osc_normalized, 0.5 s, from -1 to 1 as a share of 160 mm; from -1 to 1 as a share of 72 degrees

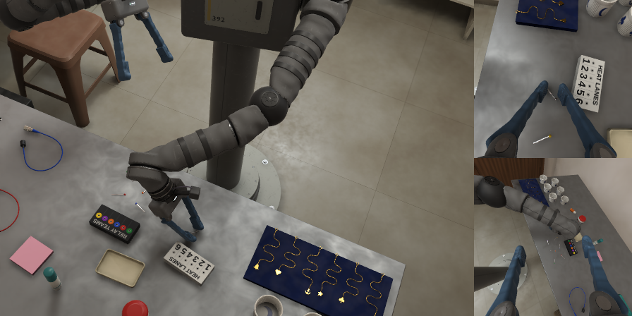R 391 -176 392, 54 42 -73, 81 -50 31, 124. L 610 -20 24, 17 50 -85, 95 -32 0, 23. Camera 1210 86 1320, -55 -2 -84, -15 99 8

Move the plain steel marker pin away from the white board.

[0.000, 0.000, 0.000, 0.000, 0.000, 0.000, -1.00, -0.001, -0.004, -0.050, 0.000, 0.000, 0.000, 0.63]
